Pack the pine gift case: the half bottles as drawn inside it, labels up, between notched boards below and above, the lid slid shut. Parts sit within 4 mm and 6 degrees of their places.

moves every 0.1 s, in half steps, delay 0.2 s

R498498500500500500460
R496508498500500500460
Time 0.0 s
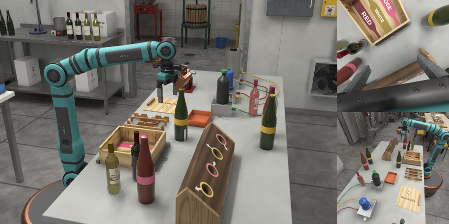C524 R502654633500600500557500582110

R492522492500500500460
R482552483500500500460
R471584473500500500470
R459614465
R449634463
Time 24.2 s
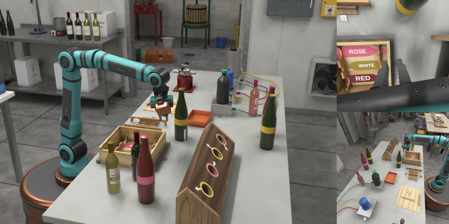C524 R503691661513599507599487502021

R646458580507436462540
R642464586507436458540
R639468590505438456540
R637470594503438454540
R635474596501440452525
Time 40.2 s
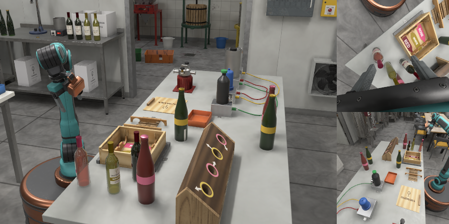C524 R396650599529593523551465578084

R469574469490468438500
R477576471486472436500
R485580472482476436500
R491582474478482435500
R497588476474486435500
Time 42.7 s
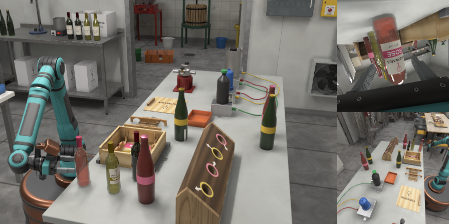C524 R403712584598514512488500599084

R520502505
hold
hold
R498496502500500500460
R498496502500500500460
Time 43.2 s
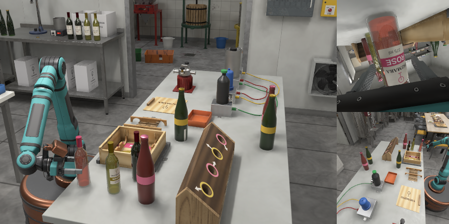C524 R408713585598514512488500599084

R498498502500500500460
R498498502500500500490
R498498502500500500490
R498498502500500500490
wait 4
R498482502
R500464504
R506428512504496504500
R519402525508490508500
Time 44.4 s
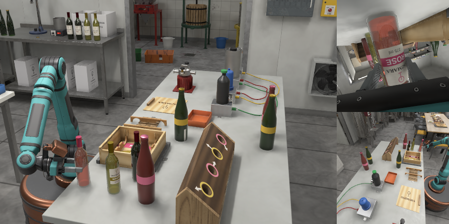C524 R408713584598514512488500599057

R538388553517480520500
R556394578525474533500
R571412600531470545500
R577434608534472553500
R579454614532476557500
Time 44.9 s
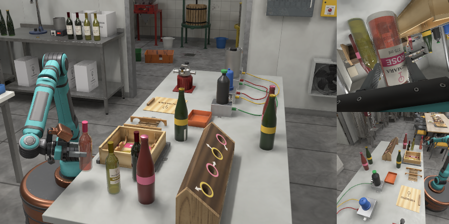C524 R415693594593527526477485596057

R579468616530480559500
R579482620526484561500
R577494620524488563500
R575504622518492568500
R574510624512494570500
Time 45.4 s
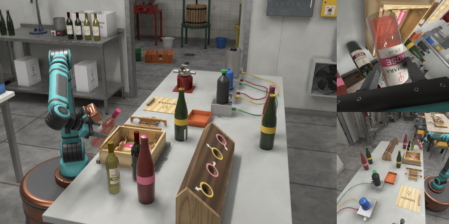C524 R433686620567556549477452585057

R570518628506496570500
R568524630500498570500
R562530630492502566500
R558532628486502562500
R545544613483504552500
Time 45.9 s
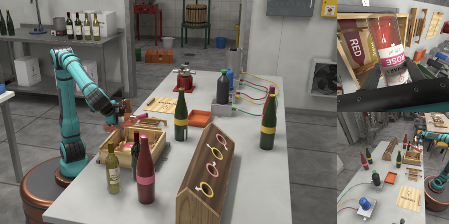C524 R449690647527579555505442581057

R535554591485504542500
R520556557489502526500
R509546530
R502526510
R498510502500500500500
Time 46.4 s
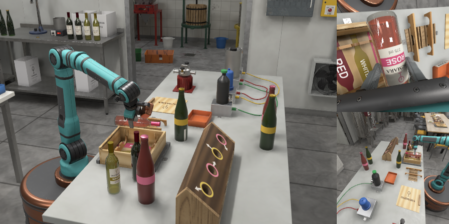C524 R458702668499589545524457587057

hold
hold
hold
R500510500
R498530498502500500500
R498554498
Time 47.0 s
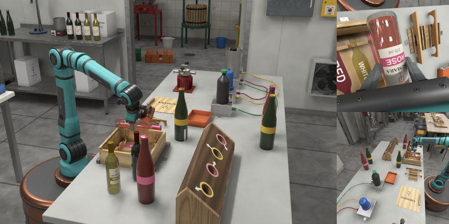C524 R458705668499590545524457587057

R496568498
R498572500
R498568500
R498554502
R498540504
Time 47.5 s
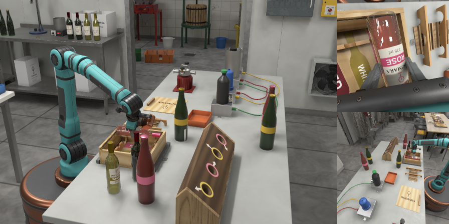C524 R458719668499589545524456587057

R498528504
R500518504
R500508502
R500500502
hold
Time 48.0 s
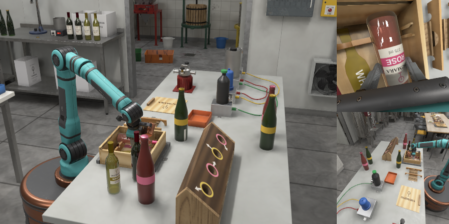C524 R458728668499589545524456587057

hold
R498494500
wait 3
R500498502500500500510
R500498502500500500504
R498494500
R496484496
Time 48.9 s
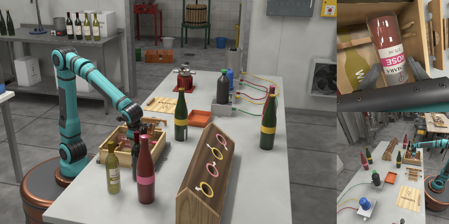C524 R458728668499589545525456587061

R494466488
R493440480
R493418474
R495406474498502500500
R503406464490508498500
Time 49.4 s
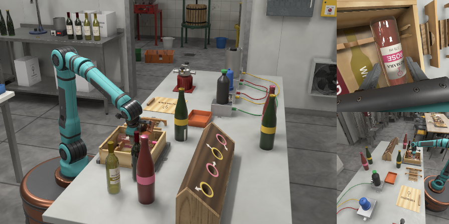C524 R457719665499589545525456587061

R514414436478518495500
R523422399466528491500
R528432369458538485500
R528436355452542483500
R524434349451544481500
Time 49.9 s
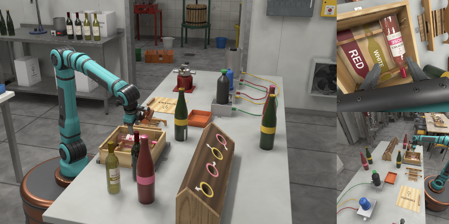C524 R461701648509595529536470588061

R518430349451542479523
R514424350451540477500
R508418358453538477500
R502416372457534477500
R499426394463528481500
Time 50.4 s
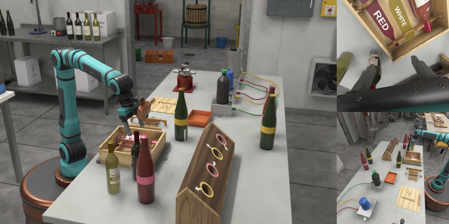C524 R465685615526596489560493579084

R498442424474520485500
R499462452482512491500
R497480478
R498492494496502498500
hold
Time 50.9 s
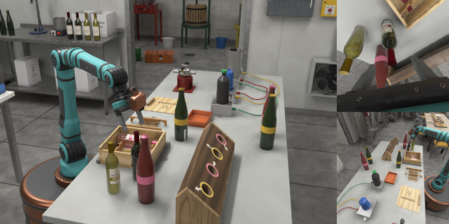C524 R465674598533589467571500570084

hold
hold
hold
R498496504
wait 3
R504516500
R508534494
R516556486
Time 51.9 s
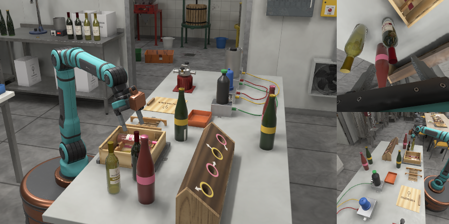C524 R465674598533588467571500570084

R519564479
R519560481
R516550486
R508526492
R502510498
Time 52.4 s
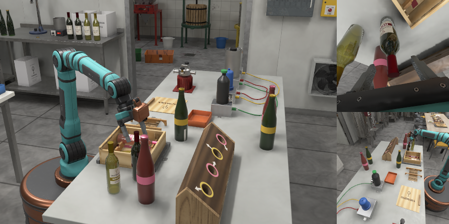C524 R469687594533589467571500570084

hold
R498498502498500500460
R500496502498500500460
R500496502500500500460
R498496502500500500460
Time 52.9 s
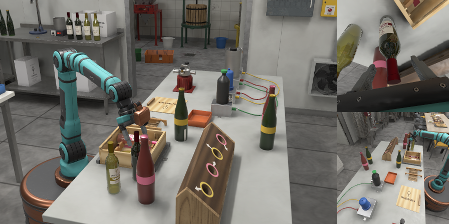C524 R469689593533588466571500570061

R498498502500500500460
R498498504500500498477
hold
hold
R500498502500500500500
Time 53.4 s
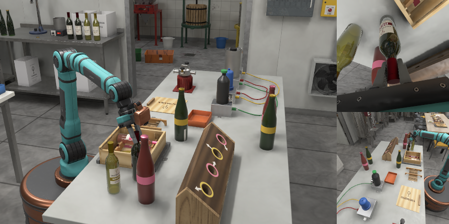C524 R469689593533588466571500570022

hold
hold
hold
R498482504
R498462504
R502426504
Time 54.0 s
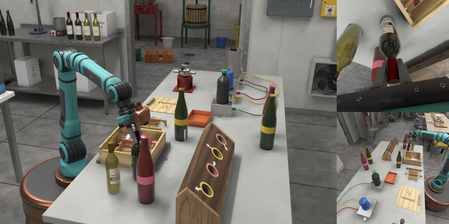C524 R469689593533588467571500570022

R508396504498496498500
R522372501498488498500
R530362493498478498500
R527356471500468498500
R515358448498462498500
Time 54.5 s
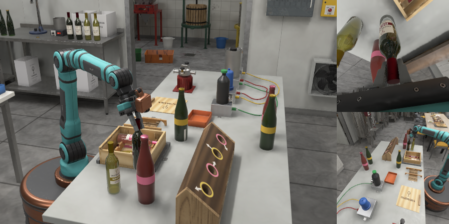C524 R473668593535589469567500574022

R490364422498454498500
R467378407496448498500
R447404399498446498500
R435434396498446498500
R431480394498446498500
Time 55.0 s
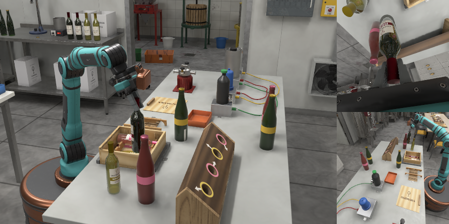C524 R470641577543589483537499593022

R435522390498448498500
R447566391498452498500
R459596399500456500500
R472618413500460500500
R480628427500464500500
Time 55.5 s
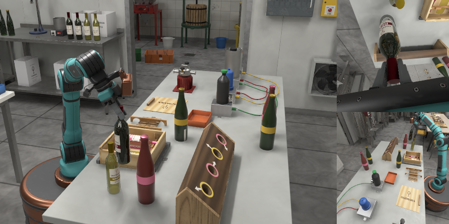C524 R458647553547588500499500600022

R486628442500470500500
R489620456500474500500
R491608472502482502500
R496596484502486502500
R498572494
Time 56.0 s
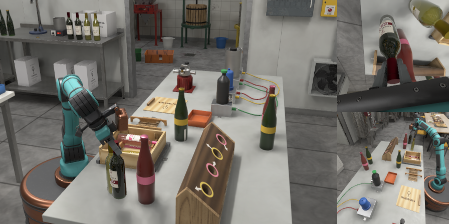C524 R455676539546588511476500597022

R498550500
R496530502
R496518504
hold
R498502502
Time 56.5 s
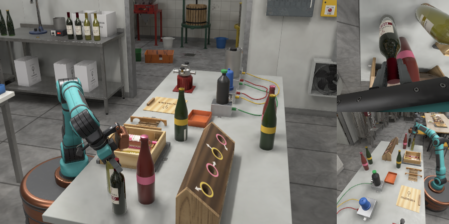C524 R455689538546588513473500596022

hold
hold
hold
R498494502500500500500
hold
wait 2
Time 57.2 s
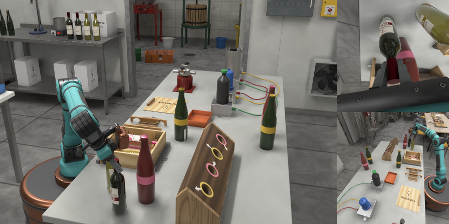C524 R455689538546588513473500596022

R498492502
hold
hold
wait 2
R498496504500500500536
hold
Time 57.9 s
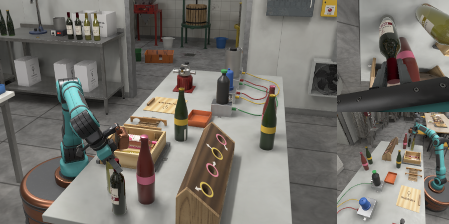C524 R455689538545588513473500596022

hold
hold
hold
hold
R496492502
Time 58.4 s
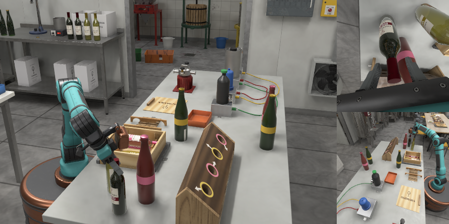C524 R455689538545588513473500596058

R492486500
R482464497
R472438495
R468422493500500498500
R470430495502498498500
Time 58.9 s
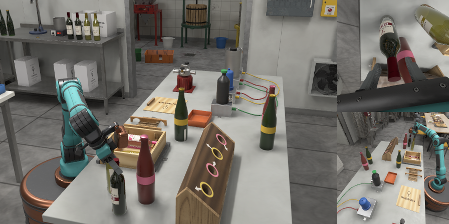C524 R453685538545588513473500596058

R476460497506496492500
R484496500511492482500
R488532502517488468500
R490562504523486455500
R490580504524488445500
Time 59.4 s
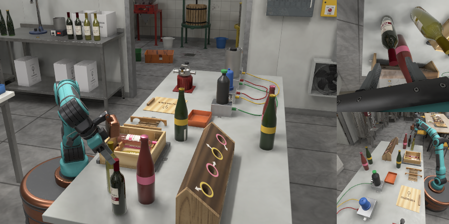C524 R448676537551584518470497595058

R486586502526492439500
R478582501522498435526
R470578495520506433500
R464570491516512438500
R460558487512516444500
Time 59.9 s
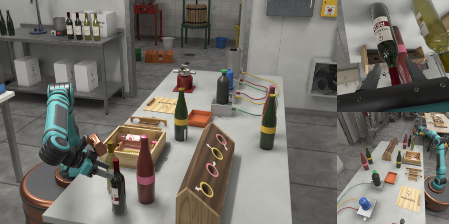C524 R445694537579550535462496592077

R464544487509518456500
R472530491507514470500
R482516495503510482500
R490506498
hold
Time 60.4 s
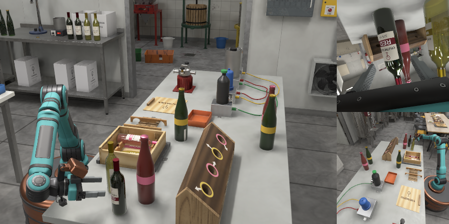C524 R438706534595516528472500596084

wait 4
R500496502
hold
hold
R508502506
R518510509
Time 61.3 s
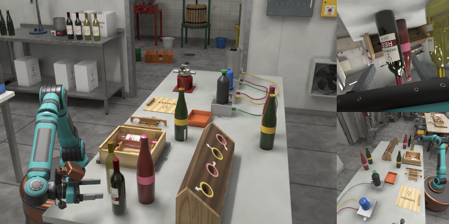C524 R437707533595514526473500596084

R538520515
R553524519500502500500
R561522520
R557516520
R548508517
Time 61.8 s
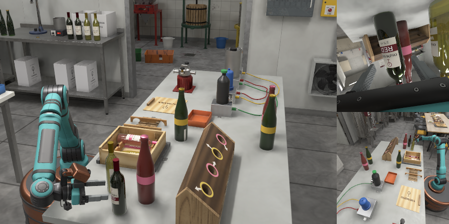C524 R444711535596514526474500596084

R536504513
R520502507
hold
hold
R498496502500500500460
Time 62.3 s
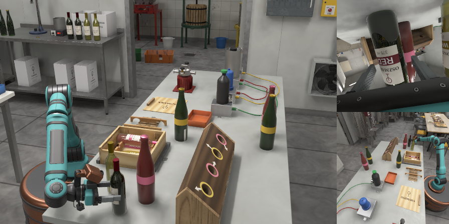C524 R453713538596514526474500597084

R498496502500500500460
R498496502500500500460
R498496502500500500490
R498496502500500500490
R498496502500500500490
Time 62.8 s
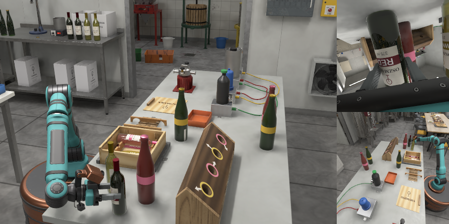C524 R453713538596514526474500597057

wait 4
R498482502
R498464504
R492428508500498504500
R480400515500498508500
R455384529503496520500
R431384546503496532500
R418386562505496542500
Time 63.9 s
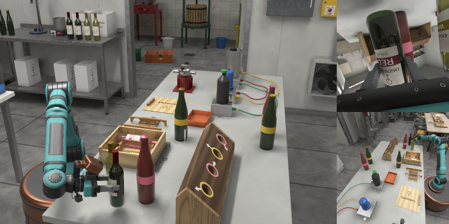C524 R450699540594519527473497596057

R416392574505498548500
R424398584508500554500
R435402596508502558500
R455406609508504560500
R475416619508504562500
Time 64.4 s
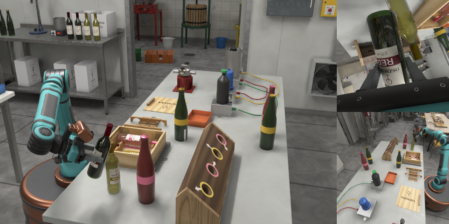C524 R433677556580552530476482595057

R501440624508504560500
R523468623508506560500
R539504623506512560500
R545530623502516564500
R545548619494520564500
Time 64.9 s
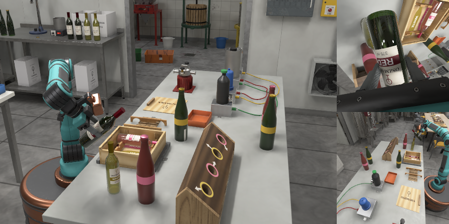C524 R434667582549581531492469595057

R539558615486520562500
R533562611478522561500
R525564607470520557500
R521562601461518553500
R517560598453514547500
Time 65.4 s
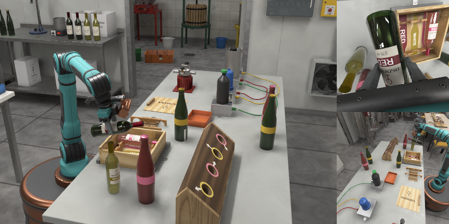C524 R442681607508599515521484596057

R517554592447510540500
R516552586443506532500
R516554572447502522500
R514560558456498513500
R509556536474496507500
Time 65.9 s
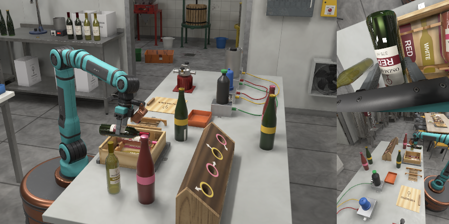C524 R446695626479595476527530591057

R503544520488498502500
R500524506
hold
hold
hold
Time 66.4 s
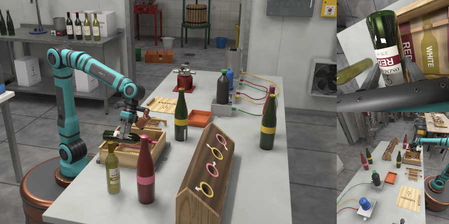C524 R448705631477590464525541588057

R498510506498500502500
R498530508498500504500
R498554508
R500568508
R498572506500500502500
R498568504
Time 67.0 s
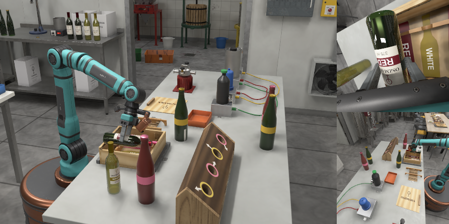C524 R448712632475590464525542587057

R498554500
R498540500
R498526500
R498518500
R498508500500500500500
